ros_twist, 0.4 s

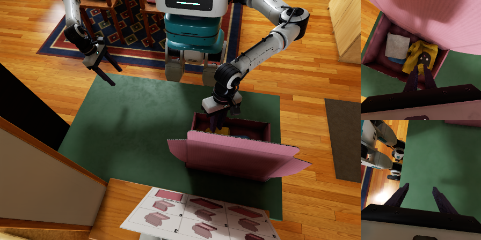R 386 -325 117, 0 38 -93, 100 -3 -2, 81. L 602 201 170, 16 -1 -99, 59 -80 10, 18. Base. Camera 986 180 903, -46 -15 -87, -22 97 -5

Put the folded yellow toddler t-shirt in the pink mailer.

right_twist: {linear: {x: 0.000, y: 0.000, z: 0.000}, angular: {x: 0.00, y: 0.00, z: 0.00}}
right_gripper: {position: 0.081}
left_twist: {linear: {x: -0.020, y: 0.000, z: 0.016}, angular: {x: 0.02, y: 0.23, z: -0.56}}
left_gripper: {position: 0.018}
cmd_vel: {linear: {x: 0.000, y: 0.000}, angular: {z: 0.000}}
